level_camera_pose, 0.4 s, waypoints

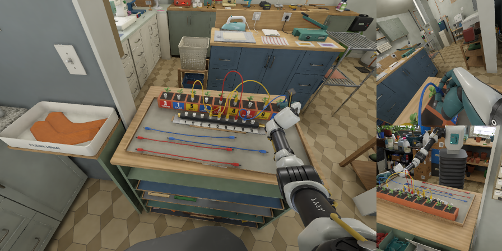R 497 522 665, -8 45 89, 100 0 8, 2, tips 18 34 106, 19 57 108, 7 46 62, -10 43 55, -22 42 50. Base. Head -12 45. Camera 644, 0 72 69, 100 0 0
R624631416492545589600500508002t500500500i500500500m500500500r500500500l500500500 B500500500 E500500

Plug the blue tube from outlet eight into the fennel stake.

R624632416492545589600500508000t502513493i502486491r500501500l500499501
